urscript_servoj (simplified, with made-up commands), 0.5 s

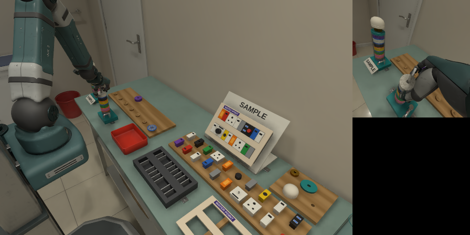R joints -41 28 129 -19 35, 424 357 160, -9 38 -92, 97 23 0, 36, tips 15 11 125, 15 82 126, 6 43 74. Torso joints 691. Base. Camera -14 -659 718, 58 58 -58, 70 -71 -1
servoj([-0.7120, 0.4811, 2.2515, -0.3302, 0.6119])
rq_move(159)
set_thumb([0.015, 0.011, 0.125])
set_index([0.015, 0.082, 0.126])
set_middle([0.006, 0.043, 0.074])
set_torso([0.691])
set_base([0.000, 0.000, 0.0000])

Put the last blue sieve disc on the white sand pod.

servoj([-0.6188, 0.4586, 2.3221, -0.3851, 0.6097])
rq_move(154)
set_index([0.015, 0.083, 0.126])
set_middle([0.006, 0.043, 0.073])
